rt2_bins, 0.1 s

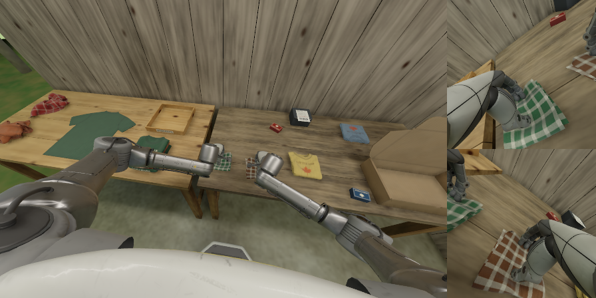R 593 -111 18, 1 4 -100, 100 0 1, 55, tips 13 15 134, 25 86 135, 6 87 135, -11 87 132. L 609 103 18, 1 -4 -100, -100 1 -1, 41, tips 14 -24 134, 25 -79 136, 7 -83 135, -11 -76 132. Base. Head 9 52. Camera 131 11 731, 61 9 -79, 15 -99 0

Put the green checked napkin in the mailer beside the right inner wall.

0 124 128 128 128 128 128 120 128 128 128 128 128 128 128 128 128 128 128 128 124 128 128 128 128 128 155 128 128 128 128 128 128 128 128 128 128 128 128 128 128 128 128 128
